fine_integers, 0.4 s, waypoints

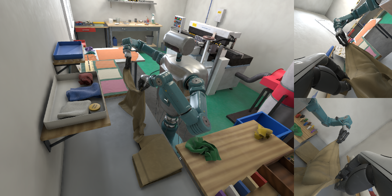R 405 -175 389, 21 31 -93, 20 91 35, 0, tips 14 36 125, 22 51 126, 3 52 126. L 403 137 388, 22 -31 -92, -18 92 -36, 0, tips 15 -40 125, 21 -52 126, 6 -48 126. Base. Camera 683 816 860, -35 -73 -59, -92 38 7
40524,-17474,38890,3499,28995,5088,0,1411,3649,12518,2206,5088,12574,340,5161,12584,40307,13730,38802,-3278,28930,-5099,0,1512,-3960,12517,2110,-5241,12607,566,-4781,12564,0,0,0

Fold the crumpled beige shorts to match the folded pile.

39849,-17536,46666,3981,28589,5859,0,1982,7218,10750,1819,2824,11386,486,4015,11943,39880,13666,46513,-3983,28536,-5912,0,1921,-7492,10755,1907,-2891,11416,480,-3611,11868,-14,0,0
